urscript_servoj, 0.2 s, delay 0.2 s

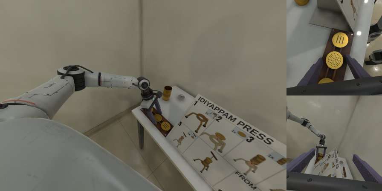R joints -16 43 60 123 -50 86 -51, 328 -312 1178, 49 86 -15, 87 -47 17, 128. L joints 73 43 -93 89 -83 57 -50, 486 131 825, 0 -42 -91, -100 -1 0, 77. Torso joints 391. Base. Head 30 45. Camera 141 40 1363, 62 35 -70, 49 -87 0
servoj([-0.2868, 0.7458, 1.0393, 2.1390, -0.8741, 1.4971, -0.8962]) # right
rq_move(0) # right
servoj([1.2670, 0.7586, -1.6307, 1.5517, -1.4443, 0.9964, -0.8768]) # left
rq_move(103) # left
set_torso([0.391])
set_base([0.000, 0.000, 0.0000])
set_head([0.5177, 0.7792])

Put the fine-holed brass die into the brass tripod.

rq_move(152) # left
